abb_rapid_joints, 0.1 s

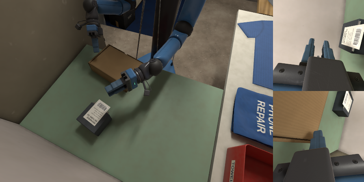R joints 13 -8 126 31 -80 -127, 502 -195 143, 64 38 -67, 58 33 75, 0. L joints -7 15 84 66 -29 -155, 713 36 203, 83 -56 -5, -4 3 -100, 22. Torso joints 677. Base. Camera 897 267 702, -41 -23 -88, -44 90 -2
T_ROB_R: MoveAbsJ [12.8,-7.8,125.7,31.2,-80.3,-127.4], vmax, fine, tool0;
T_ROB_R: g_MoveTo 0.0;
T_ROB_L: MoveAbsJ [-7.1,15.4,83.9,66.3,-29.3,-154.9], vmax, fine, tool0;
T_ROB_L: g_MoveTo 22.0;
Set_torso [676.9];
Set_base [0.0,0.0,0.0];

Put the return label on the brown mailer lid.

T_ROB_R: MoveAbsJ [12.8,-6.6,127.7,30.9,-83.1,-125.7], vmax, fine, tool0;
T_ROB_R: g_MoveTo 0.9;
T_ROB_L: MoveAbsJ [-7.1,15.5,84.5,65.0,-29.7,-153.4], vmax, fine, tool0;
Set_torso [661.2];
Set_base [0.1,0.0,0.0];
